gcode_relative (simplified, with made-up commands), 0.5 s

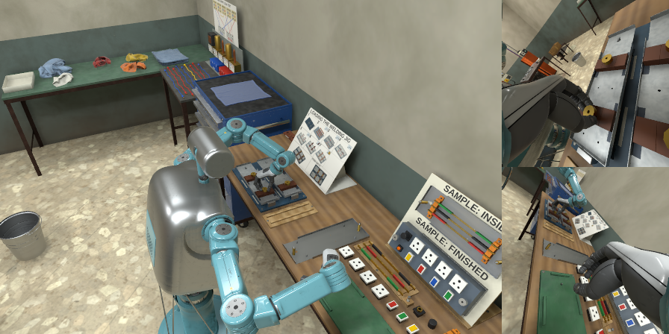R 392 -437 191, 15 21 -97, 55 79 26, 22, tips 15 29 124, 22 65 125, 4 65 125. L 452 202 65, 0 -1 -100, 78 -63 0, 18, tips 15 -30 124, 23 -62 125, 6 -63 125. Base. Camera -128 -1109 1198, 30 76 -57, 92 -39 -4

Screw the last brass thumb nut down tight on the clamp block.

T1 G91 G1 X0.0 Y0.0 Z0.0 A0.0 B0.0 C0.0 S22.1
T2 G91 G1 X-0.2 Y-0.7 Z0.5 A0.1 B0.4 C-16.1 S3.1
